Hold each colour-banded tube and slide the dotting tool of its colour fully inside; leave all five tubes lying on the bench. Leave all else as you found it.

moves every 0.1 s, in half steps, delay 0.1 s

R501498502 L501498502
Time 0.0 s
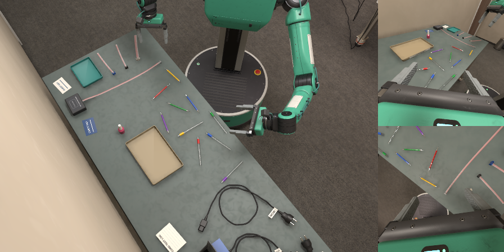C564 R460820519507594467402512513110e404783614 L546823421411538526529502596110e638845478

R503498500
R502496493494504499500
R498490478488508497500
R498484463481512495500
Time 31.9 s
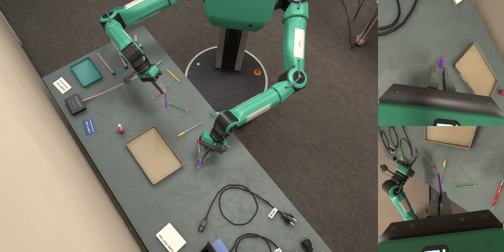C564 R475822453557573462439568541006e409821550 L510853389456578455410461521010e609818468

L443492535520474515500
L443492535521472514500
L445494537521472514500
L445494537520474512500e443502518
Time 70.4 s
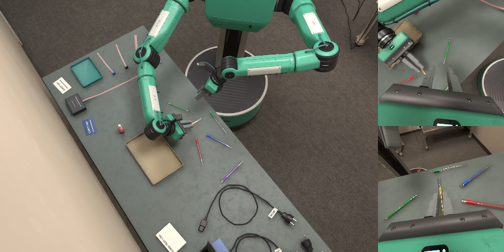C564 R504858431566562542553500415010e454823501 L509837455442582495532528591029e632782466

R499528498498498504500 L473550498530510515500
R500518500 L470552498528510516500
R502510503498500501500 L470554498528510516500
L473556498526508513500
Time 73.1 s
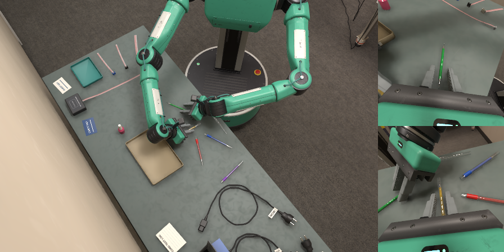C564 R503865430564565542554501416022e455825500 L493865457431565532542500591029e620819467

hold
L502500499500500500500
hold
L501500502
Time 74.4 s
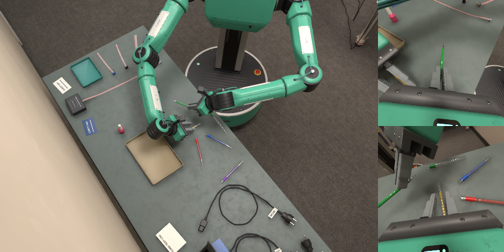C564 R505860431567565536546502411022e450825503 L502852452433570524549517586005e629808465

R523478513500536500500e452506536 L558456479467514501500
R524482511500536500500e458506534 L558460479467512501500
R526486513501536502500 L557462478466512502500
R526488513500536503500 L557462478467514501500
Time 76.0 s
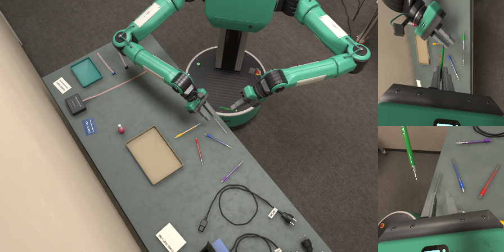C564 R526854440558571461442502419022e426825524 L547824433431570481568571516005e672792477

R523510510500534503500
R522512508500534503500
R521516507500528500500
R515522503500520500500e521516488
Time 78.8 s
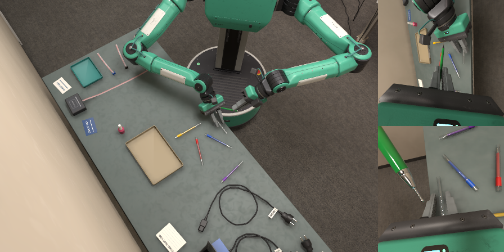C564 R537865436538572443417500445021e437833516 L548824433431570480568572515005e673792478

R501500502500500500500
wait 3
R500498503
R495486504499498498500
R486470508498496497500 L495498504
R464456516492492493500 L471494505
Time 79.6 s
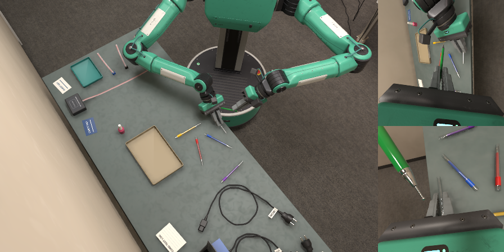C564 R537864436539572443417501445010e436833516 L548824432431570480568572515005e673792478

R442450526486488488500 L442490508
R421454535482484484500e415476586 L412490512
R410464541479480481500e413476606 L397490516
R406470542478478479500e417470615 L403494519
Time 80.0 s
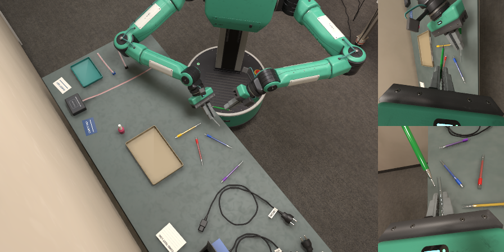C564 R525855441549563440422501438010e423828529 L537823434431570480568571515005e663790473

R407474544477478477500e430466615 L418502519497500500500
R415478537478480479500e449474602 L446506515
R425482532482484481500e469504589 L467506513
R433484528482484484500e487538580 L483504508
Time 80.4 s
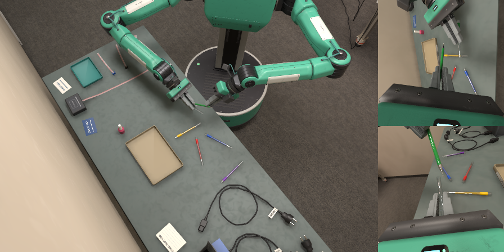C564 R505849450567544440433502426010e408822554 L519823437432570479569571514005e648787468

R433484528482482484500e496552575 L494502505
R445482524483484485500
R472480512488488489500
R491484505492494493500
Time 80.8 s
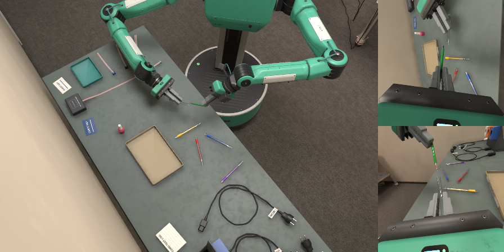C564 R489846456579526444442499418010e406830571 L516824438432570479569571514005e646788467

hold
R501498502499498498500
L501498502
hold
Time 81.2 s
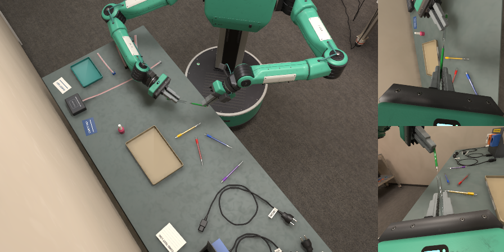C564 R489844456580523445444499417010e406832571 L516824438431570479569571514005e646788467

hold
hold
R507496502 L504498502
hold
R504498502 L504498502
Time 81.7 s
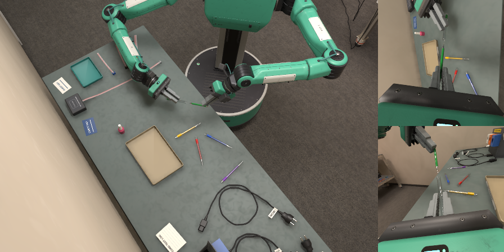C564 R489844456581523446444499417010e407832571 L516824438432570479569571514005e646788467

hold
hold
L499500506
L493504508501500502500
L490508510
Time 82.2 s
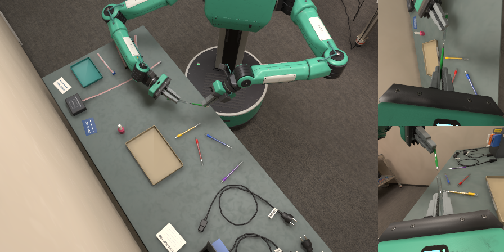C564 R489844456581523446444499417010e407832571 L516824438432570479569571514005e646788467

L490508510
L489508512
L487510513
L484512512
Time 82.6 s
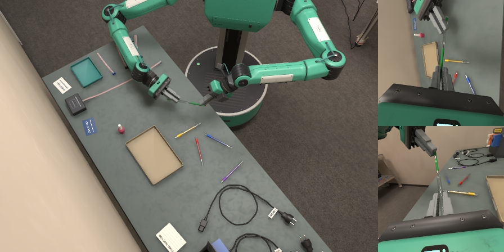C564 R489844456581523446444499417010e407832571 L513826440431570480568572514005e643789467

L481514515
L477516519
L473520521
L473520521
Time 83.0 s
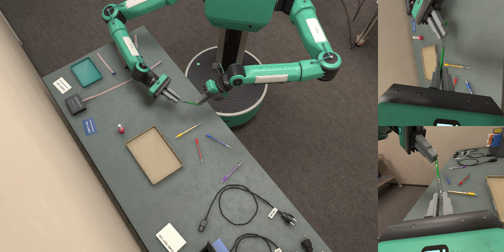C564 R489844456581523446444499417010e407832571 L509830443431570480568572514005e639790466

L473520521
L477518519
L483512514
L493504508
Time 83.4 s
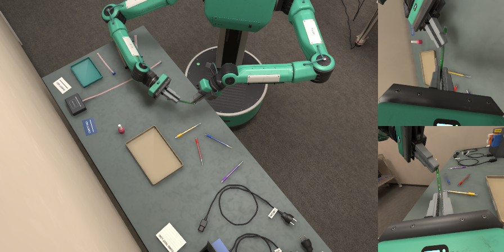C564 R489844456581523446444499417010e407832571 L503835447431570480568572514005e634792465

hold
L502498503
L501498502
hold
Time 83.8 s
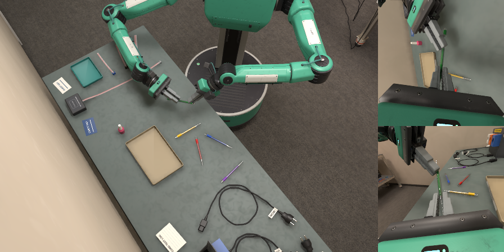C564 R489844456581523446444499417010e407832571 L501835448431570480568572514005e632793465

hold
L502498503500500500510
hold
hold
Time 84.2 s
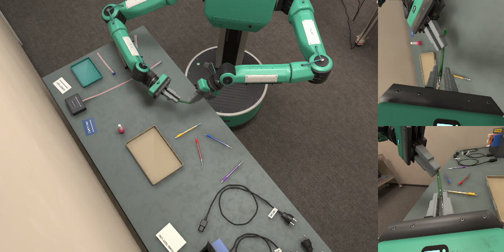C564 R489844456581523446444499417010e407832571 L501835448431570480568572514015e632793465

hold
L506494501
L511490504
L521480507
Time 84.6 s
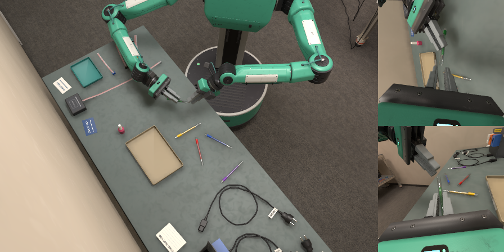C564 R489844456581523446444499417010e407832571 L502835448431570480568572514015e633792465

L532470511
R512498490502502503500 L546466507500498500514e542480508
R529502469506506508500 L562470494500494500500e553478512
R550506450512512511500 L577478474500488500500
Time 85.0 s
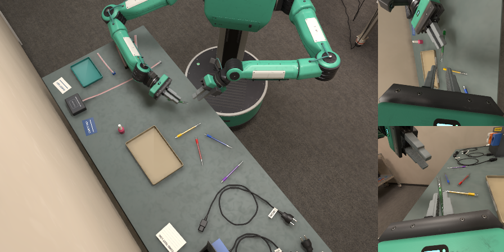C564 R491844454580525445443499418010e407831570 L509829449431570479568572515029e639789466

R567510436517516515500 L586490460500484500500
R577510433519518518500 L589496452500482500500
R582512437521518519500 L593502446500482500500
R584518448522520521500 L589506444500482500500
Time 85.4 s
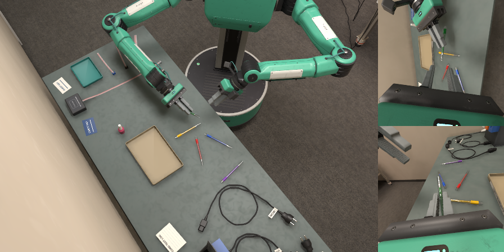C564 R505847440570541441435502424010e410826550 L528827440434570471566572523029e654788470

R584522461523522523500 L585508443500480500500e554504523
R579524478520522522500 L577508449500480500500
R572528491518520519500 L563506457500484500500
R562532501518518516500 L542504472500490500500
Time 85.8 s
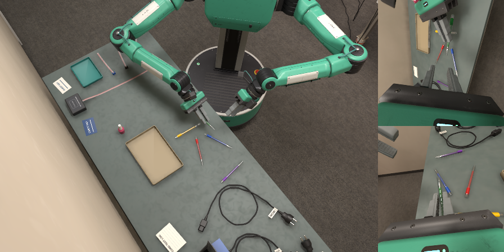C564 R525854432550562440422502437010e425825525 L547829426439569461561572533029e669790476

R552534507516516513500 L517502489
R540536512512512511500
R527536512509506508500
R515528509504504505500
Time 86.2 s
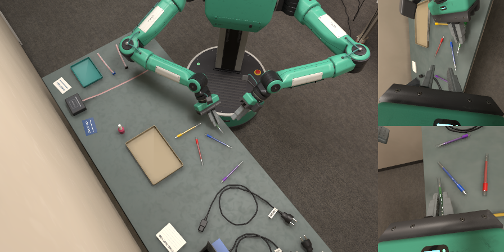C564 R533861433540571442417501444010e433828517 L549830425440569460560572534029e670790477

R507520505
R504512505
hold
hold
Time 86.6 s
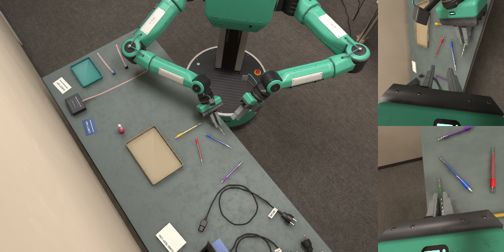C564 R535865434538572442417500445010e435830516 L549830425440569460560572534029e670790477

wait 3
R496498501 L497498502
hold
hold
R500500503
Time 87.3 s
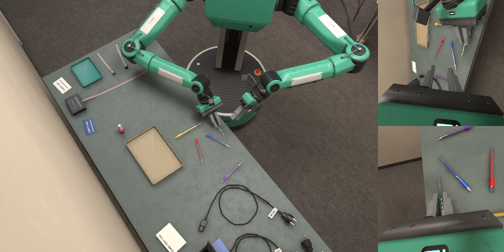C564 R534865434538572442417500445010e435830516 L549830425440569460560572534029e670790476

hold
R500500503500500500512
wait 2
R501498502
hold
R500486503
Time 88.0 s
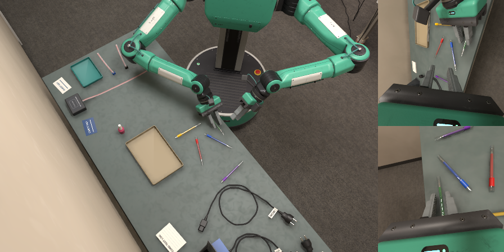C564 R534865434538572442417500445022e435830516 L549830425440569460560572534029e670790476

R499470506
R496448514
R494432525e486464498
R492420537e478454502
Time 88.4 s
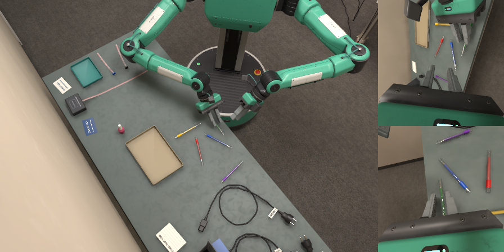C564 R534859435538572442417500445022e434828516 L549830425440569460560572534029e670790477

R489414547e477454506
R492422547e482464507
R491438540
R496464527
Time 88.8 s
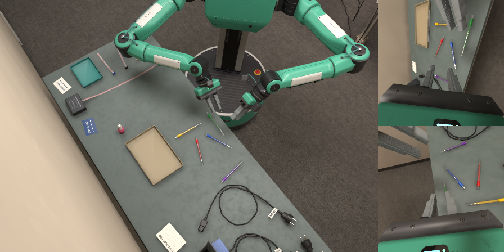C564 R532842444538572442416500445022e429818518 L549830425440569460560572534029e670790477

hold
R501498502
hold
hold
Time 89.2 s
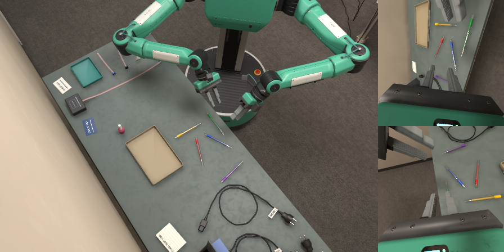C564 R531838447538572442417500445022e428816518 L549830425440569460560572534029e670790476

R500498503
hold
hold
hold
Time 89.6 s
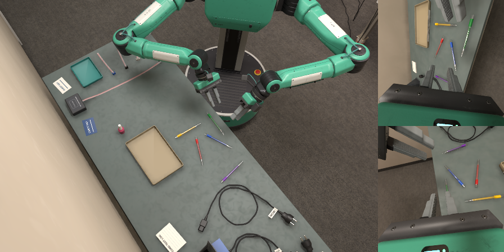C564 R531838447538572442417500445022e428816518 L549830425440569460560572534029e670790476

hold
hold
hold
hold
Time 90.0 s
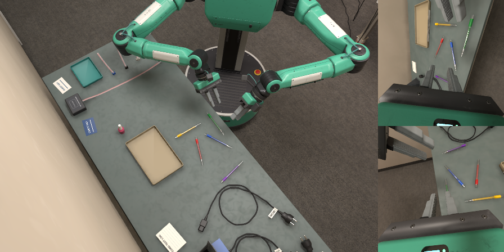C564 R531838447538572442417500445022e428816518 L549830425440569460560572534029e670790476

done
